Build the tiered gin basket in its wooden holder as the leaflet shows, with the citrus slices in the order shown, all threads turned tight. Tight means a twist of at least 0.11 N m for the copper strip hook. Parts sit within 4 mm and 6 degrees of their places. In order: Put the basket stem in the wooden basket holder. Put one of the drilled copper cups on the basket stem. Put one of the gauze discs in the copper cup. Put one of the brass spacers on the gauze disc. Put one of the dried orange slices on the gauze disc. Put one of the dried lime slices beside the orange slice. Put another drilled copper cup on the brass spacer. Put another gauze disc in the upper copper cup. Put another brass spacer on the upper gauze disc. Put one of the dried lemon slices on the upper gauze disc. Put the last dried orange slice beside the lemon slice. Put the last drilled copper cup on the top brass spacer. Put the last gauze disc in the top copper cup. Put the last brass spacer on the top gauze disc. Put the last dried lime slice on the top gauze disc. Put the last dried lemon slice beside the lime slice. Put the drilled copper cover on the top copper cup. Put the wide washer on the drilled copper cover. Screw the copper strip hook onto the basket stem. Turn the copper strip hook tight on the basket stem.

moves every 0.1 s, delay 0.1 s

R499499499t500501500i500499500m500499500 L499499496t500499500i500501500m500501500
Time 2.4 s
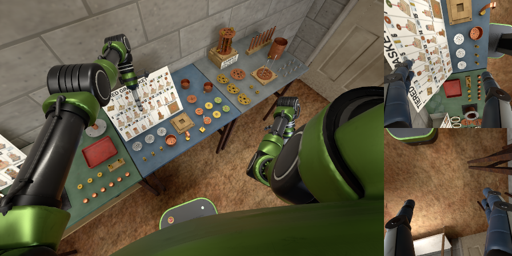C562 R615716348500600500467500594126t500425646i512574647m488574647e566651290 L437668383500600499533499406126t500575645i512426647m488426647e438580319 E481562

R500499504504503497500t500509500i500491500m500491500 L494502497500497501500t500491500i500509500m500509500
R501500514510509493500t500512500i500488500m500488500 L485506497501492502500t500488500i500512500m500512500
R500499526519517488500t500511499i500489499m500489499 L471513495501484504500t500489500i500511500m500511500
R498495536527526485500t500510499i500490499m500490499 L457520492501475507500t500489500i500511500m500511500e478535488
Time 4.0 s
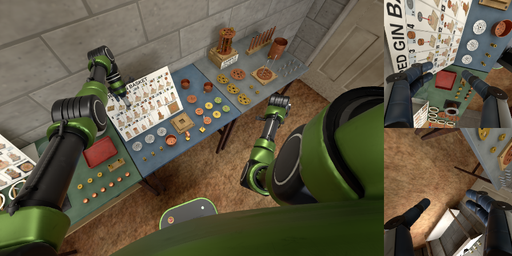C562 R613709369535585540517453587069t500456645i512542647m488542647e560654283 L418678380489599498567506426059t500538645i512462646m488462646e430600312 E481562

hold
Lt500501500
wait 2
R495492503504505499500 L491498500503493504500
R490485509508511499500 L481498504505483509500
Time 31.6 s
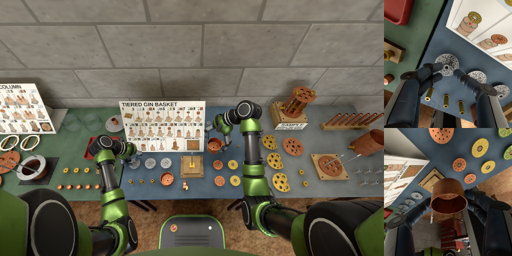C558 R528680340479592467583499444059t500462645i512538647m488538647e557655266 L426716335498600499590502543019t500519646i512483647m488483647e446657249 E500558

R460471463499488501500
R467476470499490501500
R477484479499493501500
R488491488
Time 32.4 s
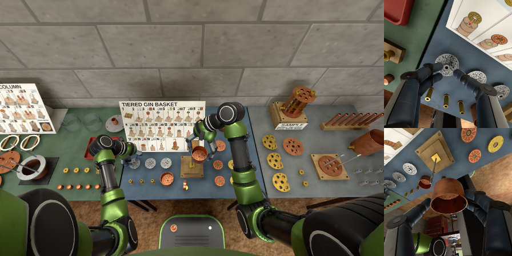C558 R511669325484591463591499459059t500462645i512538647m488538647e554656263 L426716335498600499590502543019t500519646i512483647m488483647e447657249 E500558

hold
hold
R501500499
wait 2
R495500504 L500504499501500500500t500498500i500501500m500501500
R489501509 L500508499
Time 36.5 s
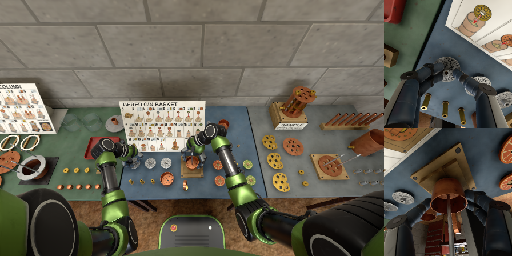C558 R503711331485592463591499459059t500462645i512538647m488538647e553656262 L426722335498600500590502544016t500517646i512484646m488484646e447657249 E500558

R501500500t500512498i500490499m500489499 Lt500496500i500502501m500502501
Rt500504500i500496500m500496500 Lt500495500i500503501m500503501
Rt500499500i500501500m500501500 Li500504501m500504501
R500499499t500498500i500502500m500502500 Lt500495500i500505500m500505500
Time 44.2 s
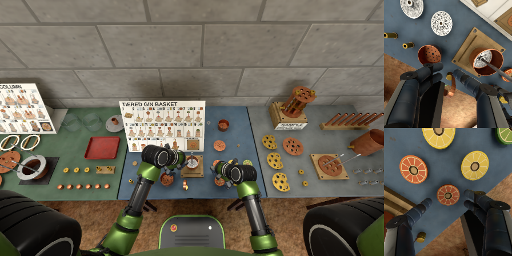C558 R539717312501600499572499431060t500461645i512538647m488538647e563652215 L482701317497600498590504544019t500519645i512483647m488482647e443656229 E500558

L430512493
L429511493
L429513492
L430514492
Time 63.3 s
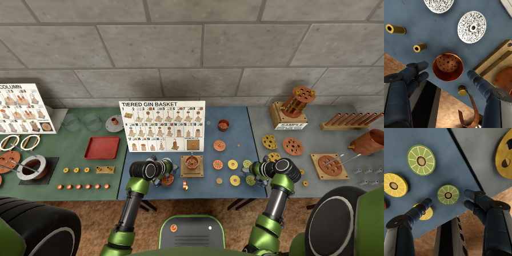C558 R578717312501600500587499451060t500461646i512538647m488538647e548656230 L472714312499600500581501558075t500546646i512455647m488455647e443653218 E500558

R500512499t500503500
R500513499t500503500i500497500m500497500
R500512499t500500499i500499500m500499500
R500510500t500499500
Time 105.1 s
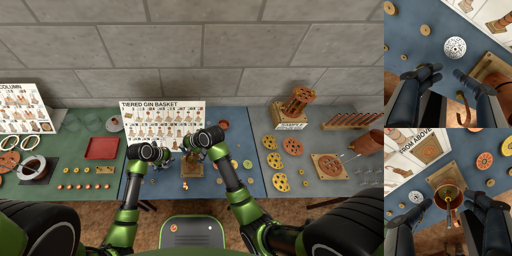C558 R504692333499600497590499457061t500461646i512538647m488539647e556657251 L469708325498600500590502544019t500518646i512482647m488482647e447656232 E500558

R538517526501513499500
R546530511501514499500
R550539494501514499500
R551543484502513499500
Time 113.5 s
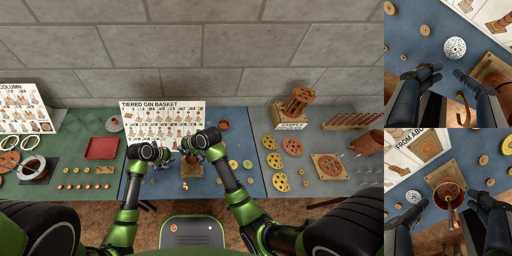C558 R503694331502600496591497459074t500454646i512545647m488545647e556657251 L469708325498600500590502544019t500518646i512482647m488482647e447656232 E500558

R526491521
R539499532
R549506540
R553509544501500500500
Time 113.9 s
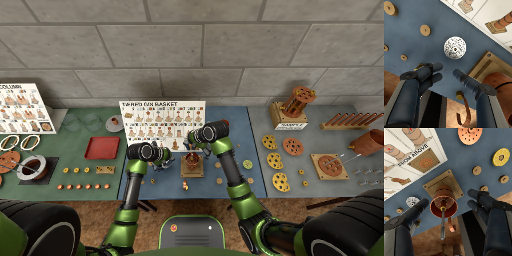C558 R512692338502600496591497459074t500454646i512545647m488545647e555657254 L469708325498600500590502544019t500518646i512482647m488482647e447656232 E500558

R555510545
R555510545
R555510545
R555510545501500500500
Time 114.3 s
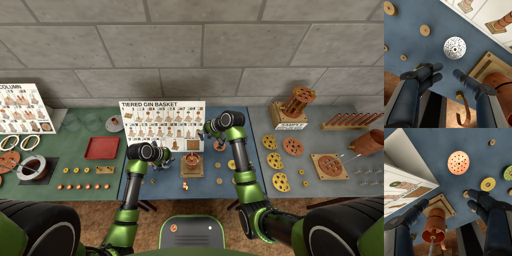C558 R527695351501600497591497459074t500454646i512545647m488545647e556656262 L469708325498600500590502544019t500518646i512482647m488482647e447656232 E500558

R555511546502500500500
R553512547
R545516550
R534521554
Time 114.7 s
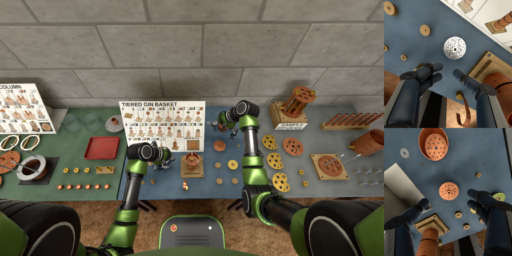C558 R546700369501600498591498459074t500454646i512545647m488545647e559653275 L469708325498600500590502544019t500518646i512482647m488482647e447656232 E500558

R518527555
R504530553502500500500
R496528544
R492522532
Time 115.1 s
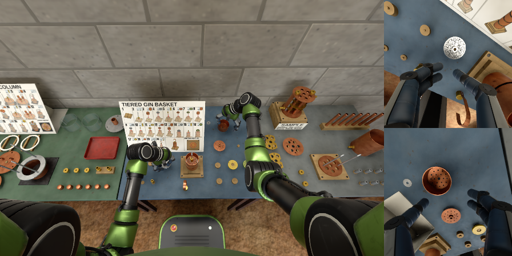C558 R552709386501600498591499459074t500454646i512545647m488545647e562645292 L469708325498600500590502544019t500518646i512482647m488482647e446656231 E500558

R494513519
hold
R498501502
hold
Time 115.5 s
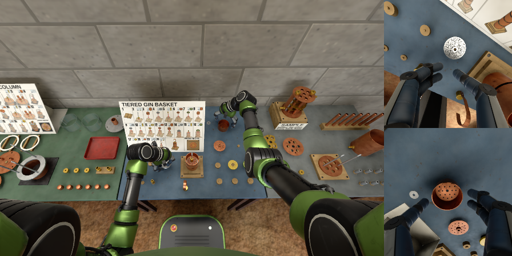C558 R551714393501600499591499459074t500454646i512545647m488545647e562639302 L469708325498600500590502544019t500518646i512482647m488482647e447656231 E500558

hold
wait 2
R500504499t500502500i500497500m500497500
R500508499t500504500i500498500
R499511499500500499500t500502500m500498500
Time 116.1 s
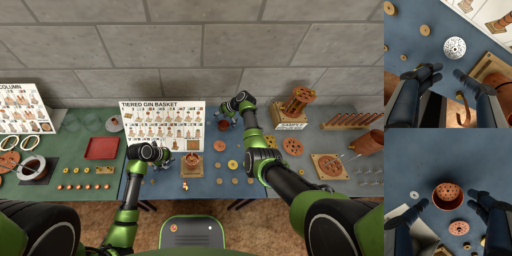C558 R551714393501600500591499459073t500454646i512545647m488545647e561639302 L469708325498600500590502544019t500518646i512482647m488482647e447656231 E500558

R499512499t500503500i500498500m500498500
R499511499t500500499i500499500m500499500
R500509499t500499500
R500506499t500499500
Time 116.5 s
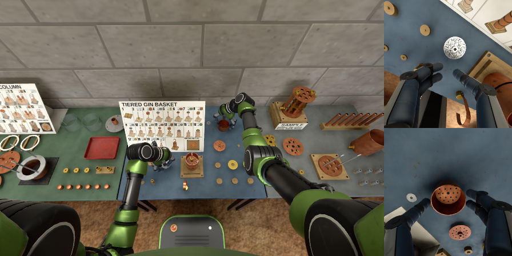C558 R550718393501600499591498459068t500457646i512543647m488542647e561638303 L469708325498600500590502544019t500518646i512482647m488482647e447656231 E500558

hold
hold
hold
hold
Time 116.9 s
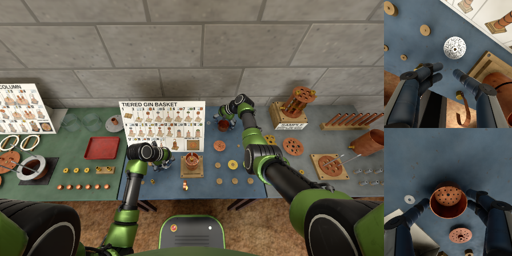C558 R550720393502600499591498459069t500456645i512543647m488542647e561637304 L469708325498600500590502544019t500518646i512482647m488482647e447656231 E500558

Rt500505500i500495500m500495500
hold
Rt500505500m500495500
Rt500501500i500495500m500499500
Rt500505499i500496499m500496499
Rt500512499i500492499m500491499
Rt500517497i500488498m500488498
hold
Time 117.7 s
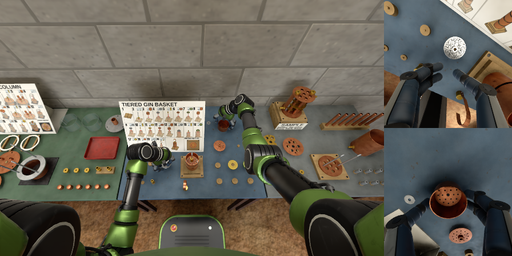C558 R550720393502600499591498459059t500462645i512538647m488538646e561637304 L469708325498600500590502544019t500518646i512482647m488482647e447656231 E500558

R500493498t500516497i500486498m500487498
R500482495m500486498
R499471485
R499465470
R494462456
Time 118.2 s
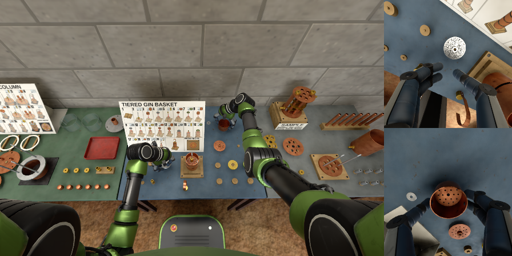C558 R550716392501600500591498459059t500462645i512538647m488538646e561639300 L469708325498600500590502544019t500518646i512482647m488482647e447656231 E500558

R488461448
R480462446500500500500
R473464447
R468466448
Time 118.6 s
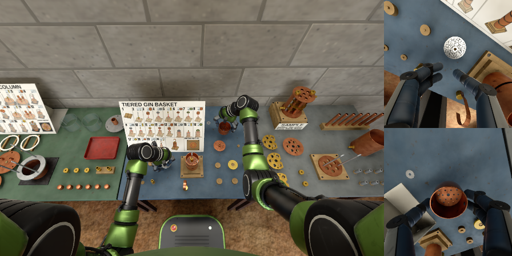C558 R547704378502600500591499459059t500462645i512538647m488538646e559649284 L469708325498600500590502544019t500518646i512482647m488482647e447656231 E500558

R466467449
R466467449
R465467448
R465467448
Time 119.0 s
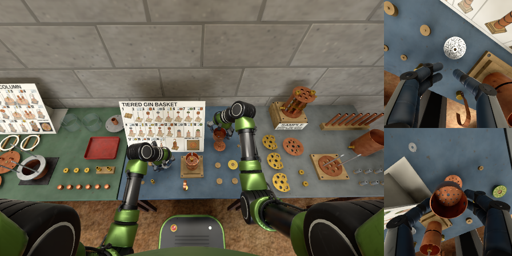C558 R537693361502600501591499459059t500462645i512538647m488538646e557655269 L469708325498600500590502544019t500518646i512482647m488482647e447656231 E500558

R466467449
R466467449499500501500
R466467449
R466468450
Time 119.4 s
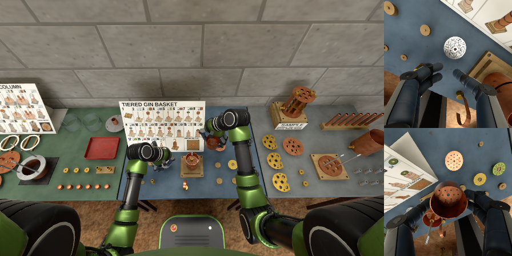C558 R527684347502600501591498459059t500462645i512538647m488538646e556657258 L469708325498600500590502544019t500518646i512482647m488482647e447656232 E500558

R467469452
R471472457
R477477466
R484484476500500501500
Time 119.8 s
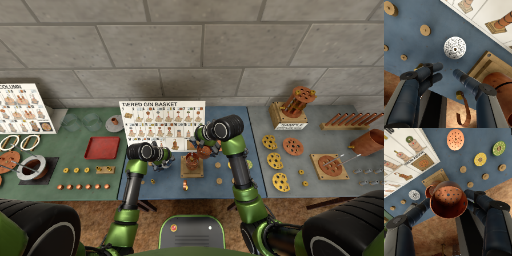C558 R515672330502600500591499459059t500462645i512538647m488538646e557657251 L469708325498600500590502544019t500518646i512482647m488482647e447656232 E500558

hold
hold
hold
hold
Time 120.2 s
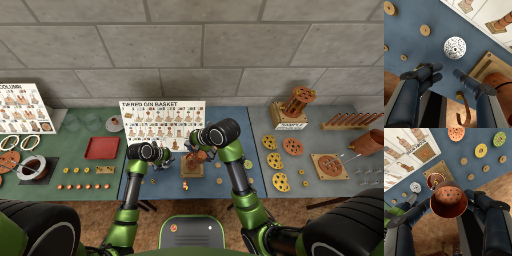C558 R511669324501600500591499459059t500462645i512538647m488538646e557657249 L469708325498600500590502544019t500518646i512482647m488482647e447657232 E500558

R494500504
R488502509499500500500
R481503515
R478504517499500499500
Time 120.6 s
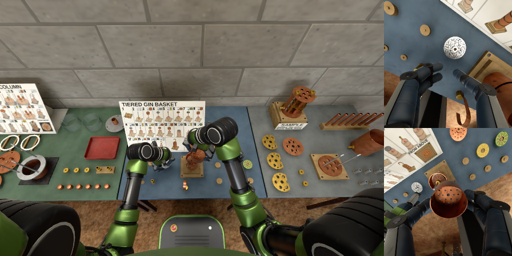C558 R509669326501600500591499459059t500462645i512538647m488538646e556657251 L469708325498600500590502544019t500518646i512482647m488482647e447656232 E500558

R481503515
R487502510
R493503505
R497505501
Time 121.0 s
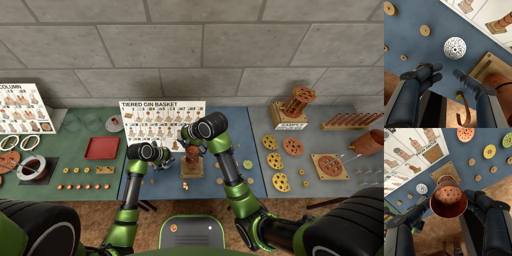C558 R504670330502600499591498459059t500462645i512538647m488538646e553657256 L469708325498600500590502544019t500518646i512482647m488482647e447656232 E500558

R500507499
R501510499
R501515499
R500518499
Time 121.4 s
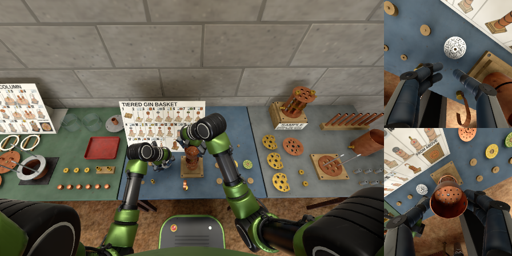C558 R503673331502600499591498459059t500462645i512538647m488538646e553657256 L469708325498600500590502544019t500518646i512482647m488482647e447656232 E500558

R500515499
hold
hold
hold
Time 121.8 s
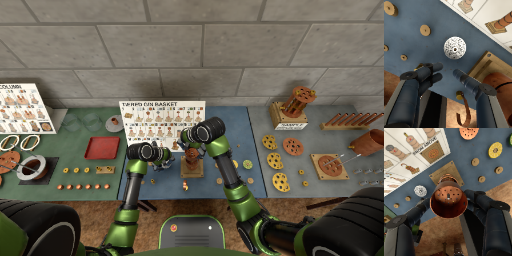C558 R503678331502600499591498459059t500462645i512538647m488538646e554657254 L469708325498600500590502544019t500518646i512482647m488482647e447656232 E500558

hold
R500507499
R500515499
R500523499
R501526499
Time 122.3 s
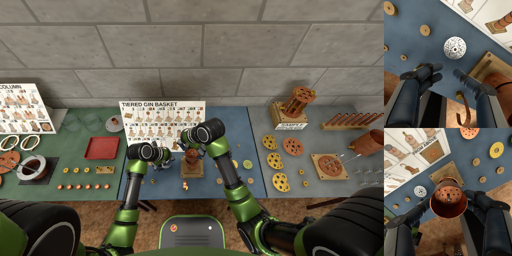C558 R503680331502600499591498459059t500462645i512538647m488538646e555657253 L469708325498600500590502544019t500518646i512482647m488482647e447656232 E500558

R501522499
R501517499
R500509498
hold
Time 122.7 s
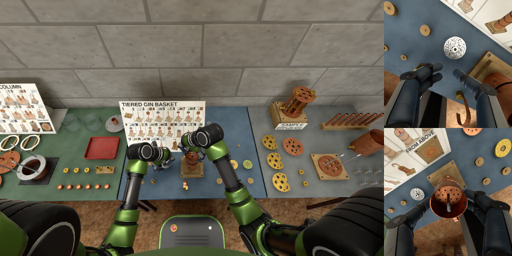C558 R503688331502600499591498459059t500462645i512538647m488538646e556657251 L469708325498600500590502544019t500518646i512482647m488482647e447656232 E500558

hold
hold
Rt500512499i500490499m500490499 L500504505
R500498500t500504500i500496500m500497500 L500509511
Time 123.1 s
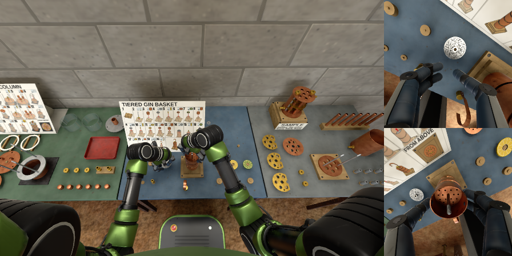C558 R503689331502600499591498459059t500462645i512538647m488538646e556657250 L469708325498600500590502544019t500518646i512482647m488482647e447656232 E500558

Rt500499500i500501500m500501500 L500514519
R500496500t500498500i500502500m500502500 L500516523
R500487499t500497500i500503500m500503500 L500516522
R502476501t500496500i500504500m500504500 L500513518
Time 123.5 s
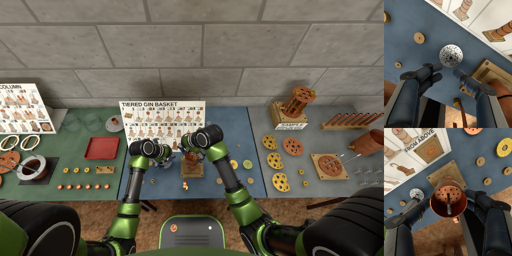C558 R503688331502600499591498459063t500459645i512540647m488540647e556657251 L469713331498600499590502544019t500518646i512482647m488482647e447657237 E500558

R512473512500501500500t500495500i500505500m500505500 L500508510
R525478522i500503500m500503500
R542494521500502500500
R556511513500502500500
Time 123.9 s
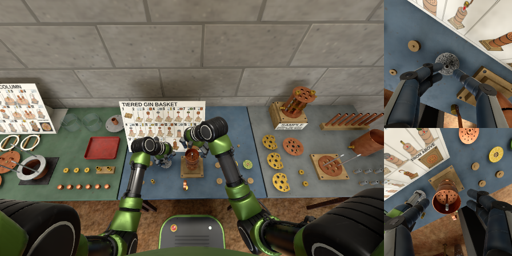C558 R507681335501600499591499458072t500455645i512544647m488544647e555657254 L469716335498600499590502544019t500518646i512482647m488482647e448657242 E500558

R564525502500502500500
R567531496500502500500 L501499499
R567533493500502500500
R566534493500502499500
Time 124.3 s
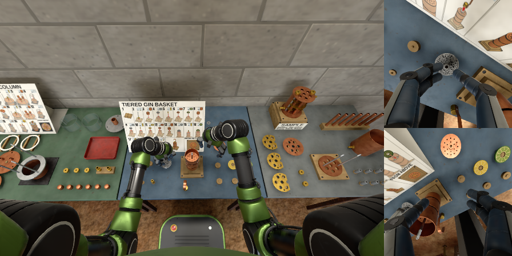C558 R528688337501600499590499456072t500454645i512544647m488544647e557657250 L469716335498600500590502544019t500518646i512482647m488482647e448657241 E500558

R566534493501502499500
R566534493501502499500
R566533493501502499500
R566534492500502499500
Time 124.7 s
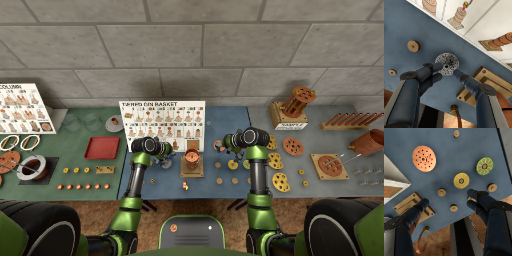C558 R549699335500600499589499454072t500454645i512544647m488544647e558657243 L469716335498600500590502544019t500518646i512482647m488482647e448657242 E500558

R564535493500502499500
R560536494500502499500
R550533496500502499500
R539528497
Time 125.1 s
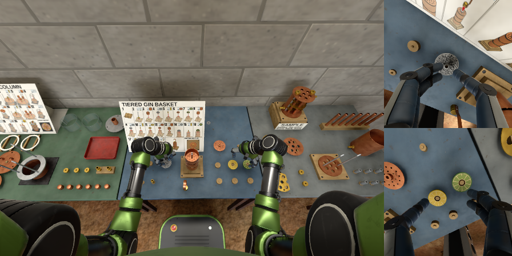C558 R570711333500600499588499452072t500454645i512544647m488544647e557657243 L469716335498600500590502544019t500518646i512482647m488482647e447657242 E500558

R524518498
R512509499
hold
hold
